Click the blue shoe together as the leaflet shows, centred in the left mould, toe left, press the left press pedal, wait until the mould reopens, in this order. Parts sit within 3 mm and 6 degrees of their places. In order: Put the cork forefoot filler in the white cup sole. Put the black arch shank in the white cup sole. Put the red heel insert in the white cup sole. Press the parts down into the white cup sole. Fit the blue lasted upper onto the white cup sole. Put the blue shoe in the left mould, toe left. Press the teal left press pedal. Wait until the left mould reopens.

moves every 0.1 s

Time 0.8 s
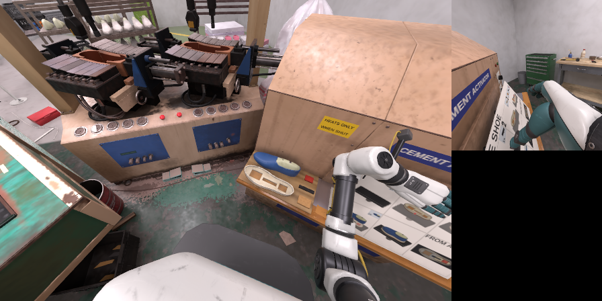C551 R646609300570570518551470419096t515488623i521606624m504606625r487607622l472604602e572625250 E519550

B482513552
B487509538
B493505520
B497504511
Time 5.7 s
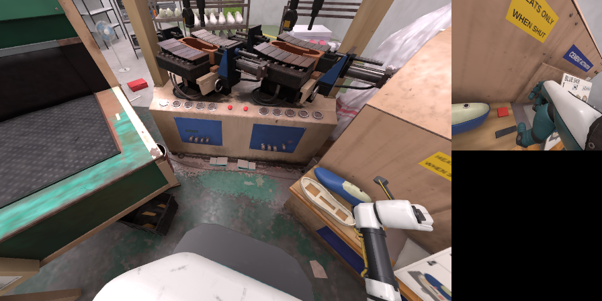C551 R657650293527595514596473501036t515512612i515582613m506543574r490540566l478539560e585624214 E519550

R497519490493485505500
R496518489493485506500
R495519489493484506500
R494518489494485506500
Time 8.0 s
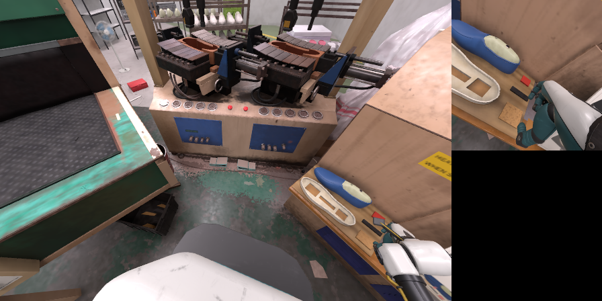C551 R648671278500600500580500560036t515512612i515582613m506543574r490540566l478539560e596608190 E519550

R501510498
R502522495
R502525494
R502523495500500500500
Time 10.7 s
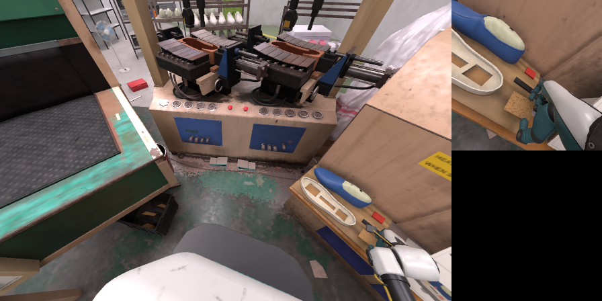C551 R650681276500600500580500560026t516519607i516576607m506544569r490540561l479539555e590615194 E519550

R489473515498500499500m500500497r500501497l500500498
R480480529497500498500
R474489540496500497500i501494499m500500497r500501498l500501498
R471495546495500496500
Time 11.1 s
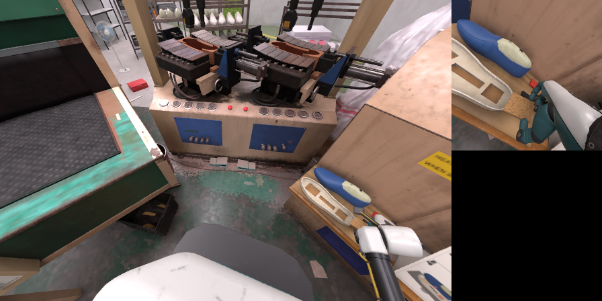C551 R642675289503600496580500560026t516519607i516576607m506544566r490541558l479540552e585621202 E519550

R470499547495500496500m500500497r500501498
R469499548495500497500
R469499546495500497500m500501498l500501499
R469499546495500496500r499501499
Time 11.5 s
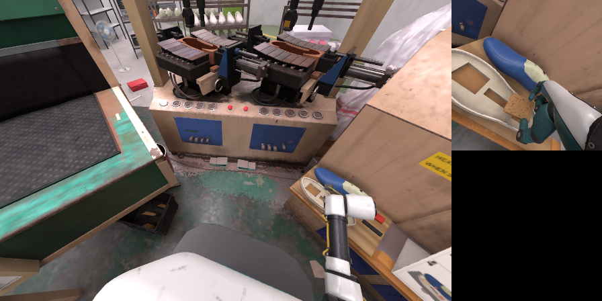C551 R629675309508599488580501560026t516519607i516576608m506544563r490541557l478541551e568631227 E519550

R471499543496500496500
R473498541496499497500
R476501535497499497500
R480504528498500498500
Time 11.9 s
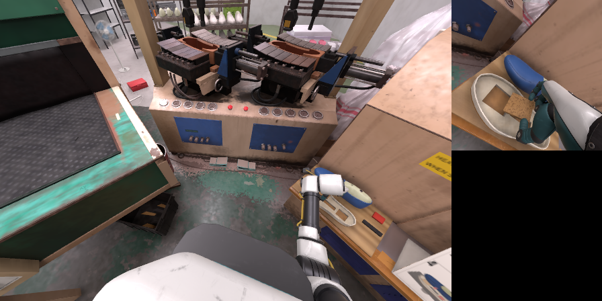C551 R618676325513598483580500560026t516519607i516576608m506545563r490542556l478541551e556630246 E519550

R485506519
R489505513
R494503506
hold
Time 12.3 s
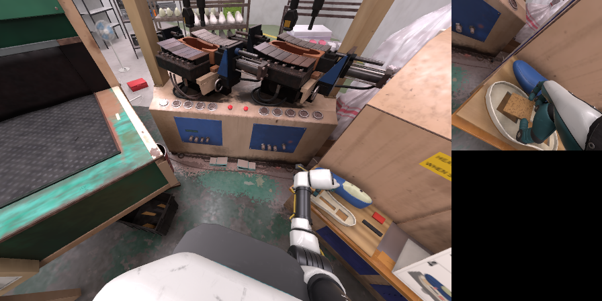C551 R615678330513598482580500560026t516519607i516576608m506545563r490542556l478541551e553629253 E519550

hold
hold
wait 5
R499498498
hold
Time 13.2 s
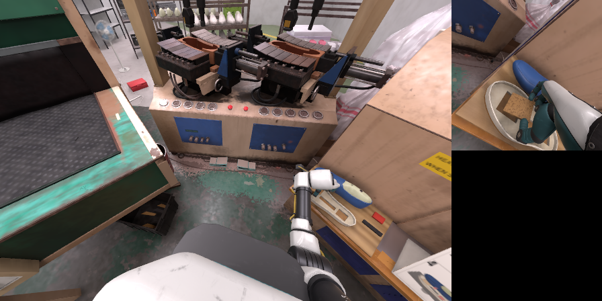C551 R615678330513598482580500560026t516519607i516576608m506545563r490542556l478541551e553629252 E519550

hold
hold
R498500500504500501500
R498502500508500502500
R498503499509500503500
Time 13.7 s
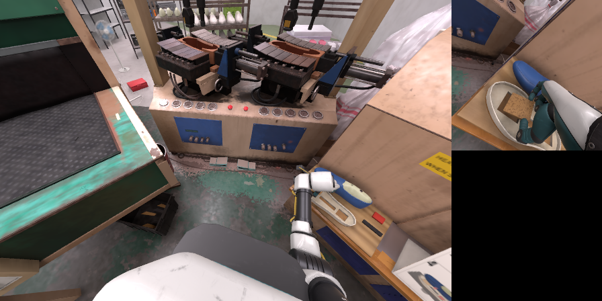C551 R614679330511599488580498560026t516519607i516576608m506545563r490542556l478541551e553630250 E519550

R498502499510500503500
R497502499510500503500t501506498r500501500l500501500
R497503499509500502500
R498503500506500501500
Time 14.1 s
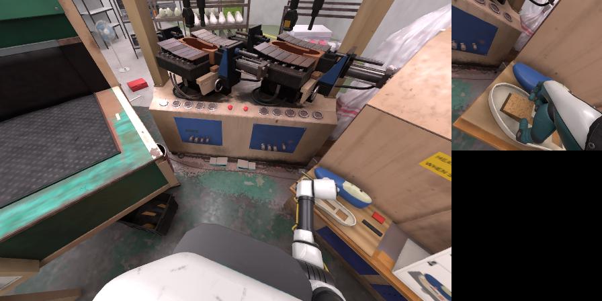C551 R614680330507600502580493560026t517519606i516576608m506545563r490543556l478542551e553632244 E519550

R499502500
R499500499500500501500
R498500499499500502500
R499501500497500503500
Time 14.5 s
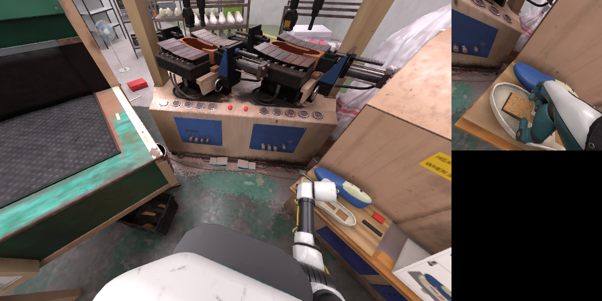C551 R613682330505600503580494560026t517519606i516577608m506545563r490543556l478542551e553632244 E519550

R500502502496500505500
R499502502
R498502501
R498501501
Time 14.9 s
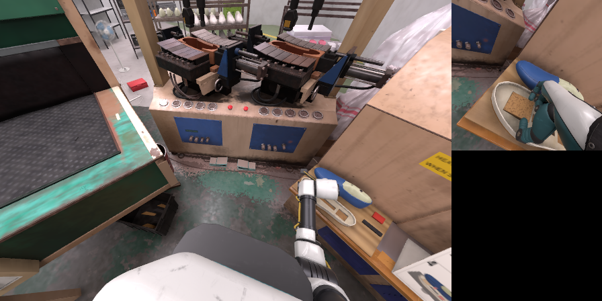C551 R613683331501600500580500560026t517519606i516577608m506545563r490543556l478542551e554631246 E519550

R498499501
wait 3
Rt500503499i500496499
Rt501500500i500499500
Rt499498501i500502501
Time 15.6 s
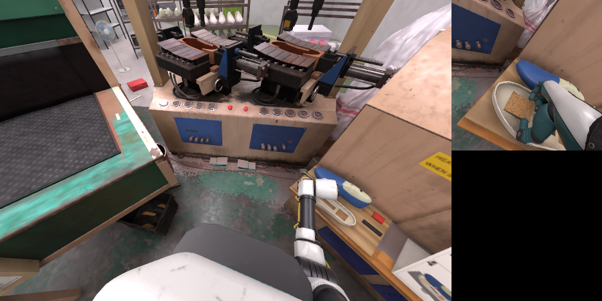C551 R613683331501600500580499560026t516519606i516577608m506545563r490543556l478542551e554631246 E519550

R499499500t499496503i499504504
hold
Rt500496502i500502501m500499505r500499502l501498503
Rt500497501m500498507r500498506l500499503
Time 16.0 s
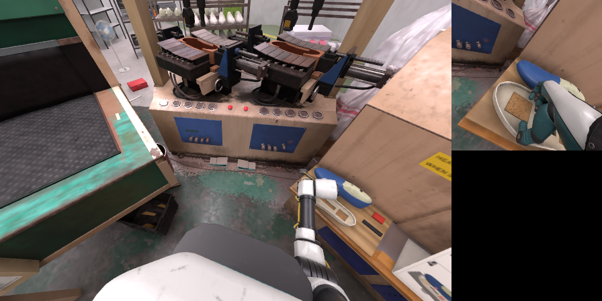C551 R613684331501600500580500560032t515515609i515581611m506544563r490543557l478542552e554631246 E519550

Ri500500499m500498508r500499504l500499504
R499496500m500500506l500499502
R499492499r500500502l500500502
R499491499m500501502
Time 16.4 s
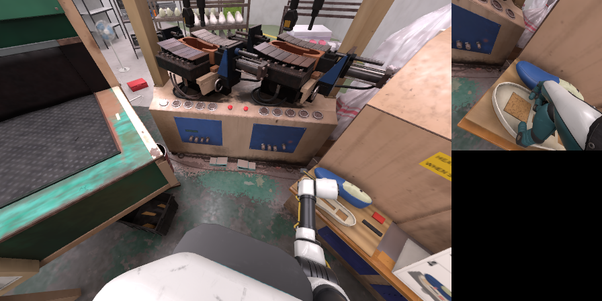C551 R613682331501600500580499560033t516513610i515581610m506543572r490541561l478540555e554631246 E519550

R499494499m500500502r500500502l501500502
Rr500500502
Rm500500501r500500502
Rr500500502l500500502
R500494499t502511496i502488497r500499502l500499502
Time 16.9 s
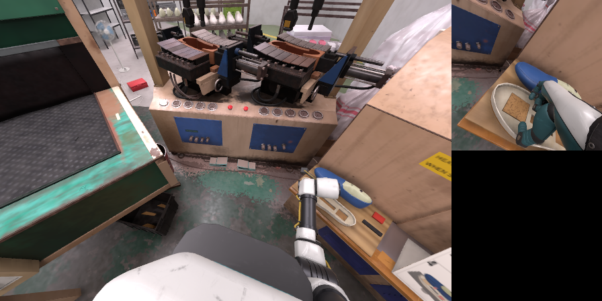C551 R613681331501600500580500560033t516513610i515581610m506543574r490541564l478540558e554631246 E519550

R501486497500500501500
R506484490t501511497l501499501
R515488480t500501499i501496499
R524493470t499499500i500498500
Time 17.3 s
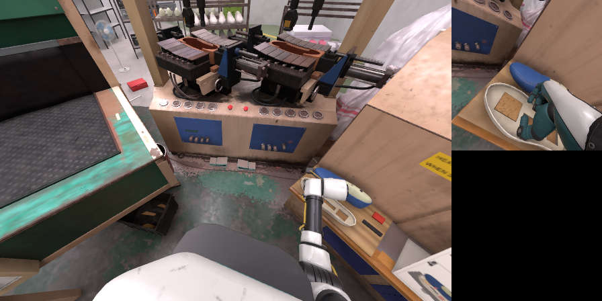C551 R617677327500600500580500560016t517525606i517569607m506543574r490540566l479539560e558631242 E519550

R529495463
R532498458t500503500
R533499457t500501500i500498500
R533498458t501503499i501496499m500500498r500500498l500500498
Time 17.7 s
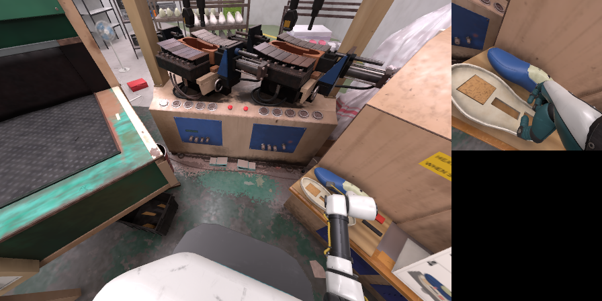C551 R630676310500600500580500560015t517525606i517567608m506543574r490540566l479539560e570631225 E519550

R534498457500499500500t500501500i500499500m500501500r501500500l500501500
R536498459i500501500m500500501r500500501l500500501
R539499463t500501501r500500501l500500501
R540500472
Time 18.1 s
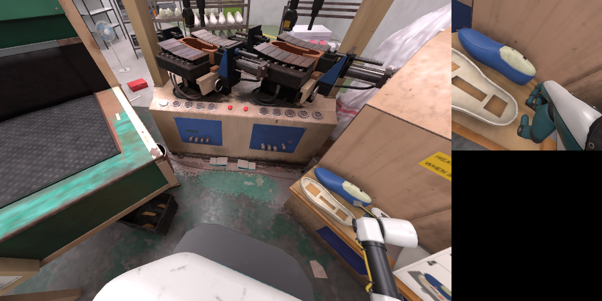C551 R646676292500600500580500560014t517526606i517567607m506543574r490540566l479539560e586622208 E519550

R539501484
R535501493
R527500500
R518500501
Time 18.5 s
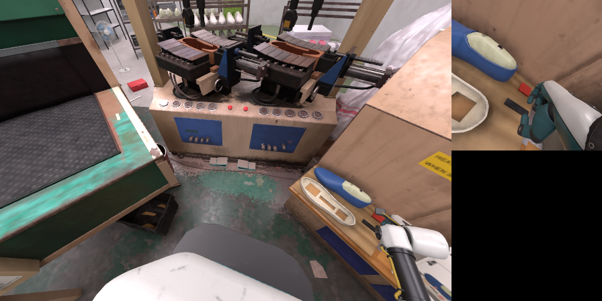C551 R661677288499600500580501560013t517527607i517567607m506543575r490540566l478539560e594617209 E519550

R507499501
hold
hold
hold
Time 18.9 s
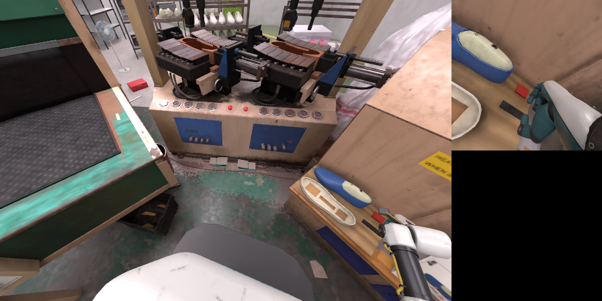C551 R664677288500600500580500560013t517527607i517567607m506543575r490540566l478539560e595616210 E519550

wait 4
R499499501
hold
hold
hold
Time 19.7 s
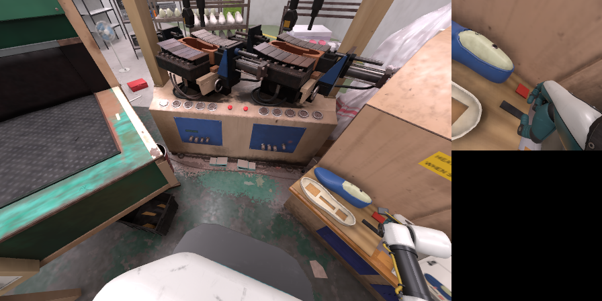C551 R664678288500600500580500560013t517527607i517567607m506543575r490540566l478539560e594617211 E519550

R499509500
R499519499
R499520500
R499517500
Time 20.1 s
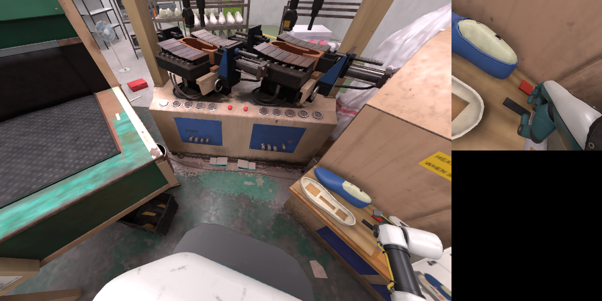C551 R664684288500600500580500560013t517527607i517567607m506543575r490540566l478539560e592619214 E519550

R499513500
R499509500
R499504500
hold
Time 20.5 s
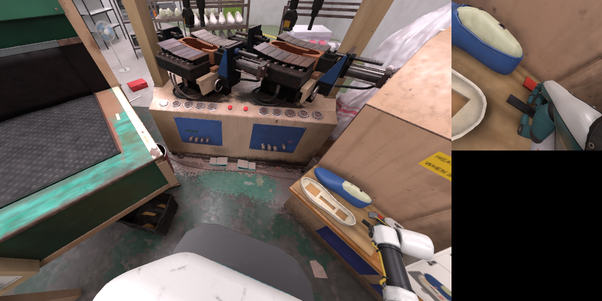C551 R664689288500600500580500560013t517527607i517567607m506543575r490540566l478539560e590620217 E519550

R499499499
hold
hold
R499498500
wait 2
Rt500505499i500495500
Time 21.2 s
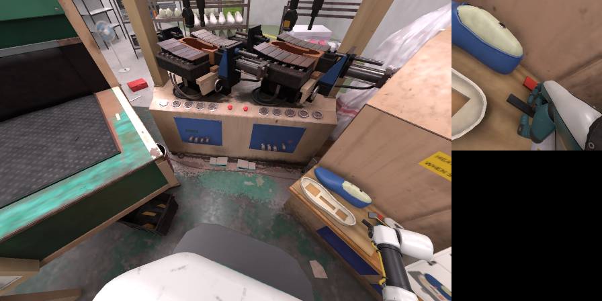C551 R664689288500600500580500560013t517527607i517567607m506543575r490540566l478539560e590620217 E519550

hold
Rt500505500
Ri501495500
Ri501495500
Rt500497500i500499500
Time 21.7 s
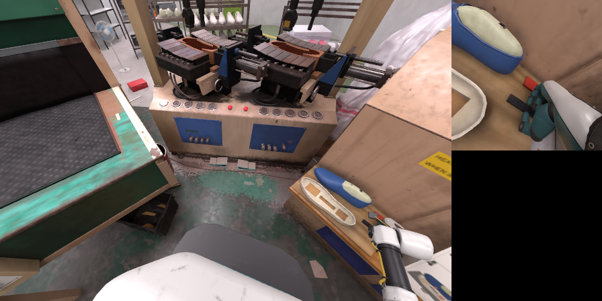C551 R664689288500600500580500560005t517532607i518561608m506543574r490540566l478539560e590620217 E519550

Rt501500498i500498498m500500499r500500499l500500499
Rt501503497i501497497m500500497r500500497l501500497
Rt501505497i501496497
Rm500500497r500500497
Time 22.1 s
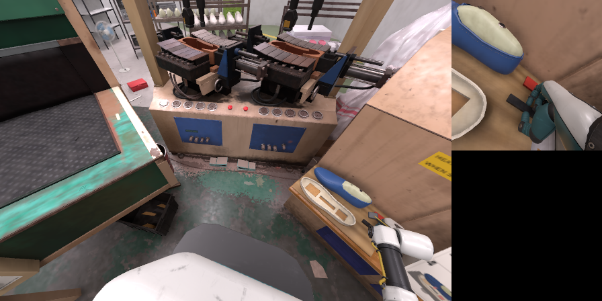C551 R664689288500600500580500560005t518532605i519561607m506543572r490540564l479539557e590620217 E519550

R499495500t500505499i501494498m500500497r500500497l501501498
R499489500i501493498m500500497l501500498
R500481500m500500497r500500497l500500498
R499474500m500500497r500500497l500500498
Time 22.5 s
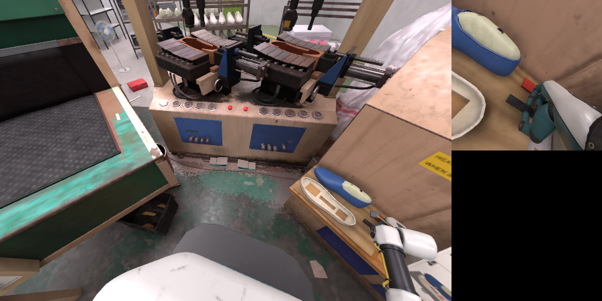C551 R664686288500600500580500560005t518532606i519561608m506543569r490540561l479539555e592619214 E519550

R493471504500500499500
R483473510498500498500t500506497m500500497r500501498l500501498
R472480518495500497500
R462490524494500496500
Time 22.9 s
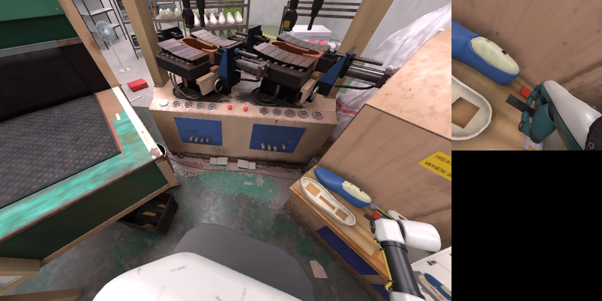C551 R657675292503600497580500560005t518532606i518561608m506543565r490541558l479540553e590620213 E519550

R457497527493500495500m500501498r499501498l500501499
R456499527493500495500
R458499526494500495500
R461499524494500496500m500501499r500502499l500501499
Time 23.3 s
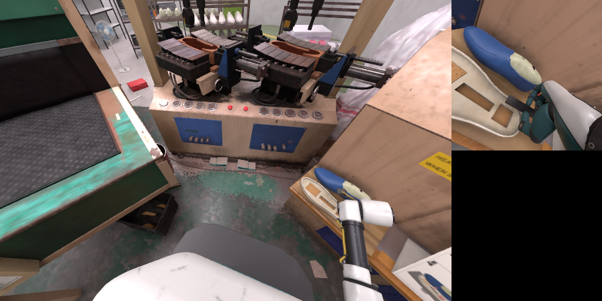C551 R639675303510599487580499560005t518532606i518561608m506544563r490541556l478541552e574629225 E519550

R465501522495500497500
R473504519496500497500
R480506516497500498500
R486506513
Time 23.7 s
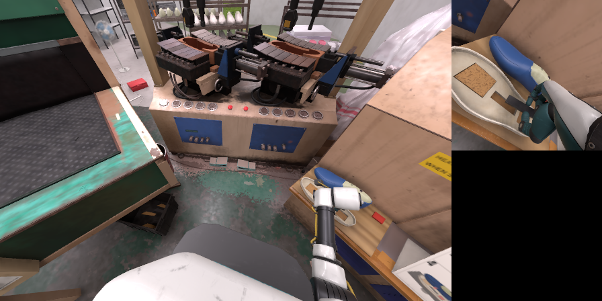C551 R628676311514597481580500560006t518532606i518561608m506545563r490543556l478542551e562632236 E519550

R491505508
R497501503
hold
hold
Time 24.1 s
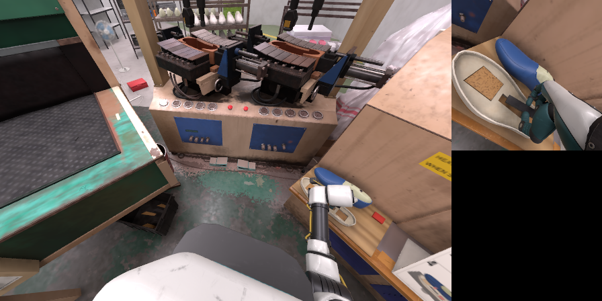C551 R626678313514597481580500560006t518532606i518561608m506545563r490543556l478542551e560632238 E519550

hold
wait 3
R497501500503501496500
R496505501506501493500
R496507501507502492500
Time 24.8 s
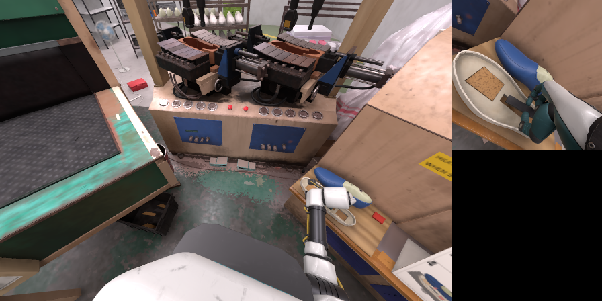C551 R625679314519597485580494559006t518532606i518561608m506545563r490543556l478542551e558633236 E519550

R497506501507502492500
R497504501504501495500
R498502501
R499500500499500501500
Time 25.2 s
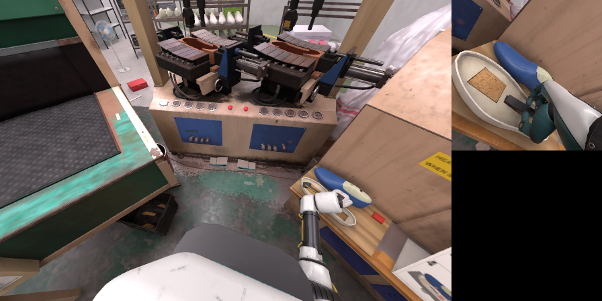C551 R625682315526596490581484557006t518532606i518561608m506545563r490543556l478542551e555633235 E519550

R499500500498500503500
R500501501495500507500
R500502503492500510500
R500501503494500508500
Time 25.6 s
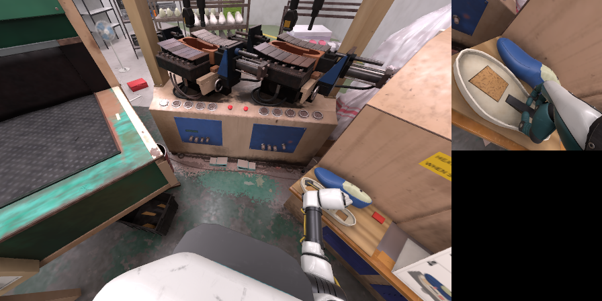C551 R625683315517597483582496558006t518532606i518561608m506545563r490543556l478542551e558632239 E519550

R499500502
hold
R498498500501500500500
hold
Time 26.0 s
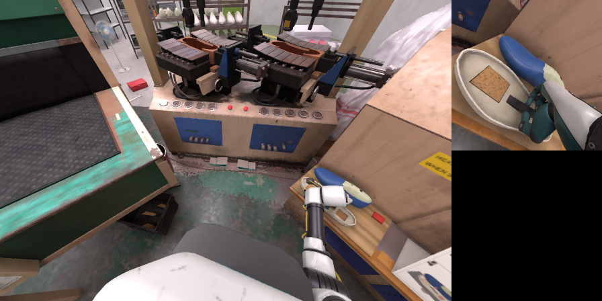C551 R624683315513597482582500558006t517532606i518561608m506545563r490543556l478542551e559632240 E519550

hold
hold
Rt500503499i500496498
Rt501500500i500499500
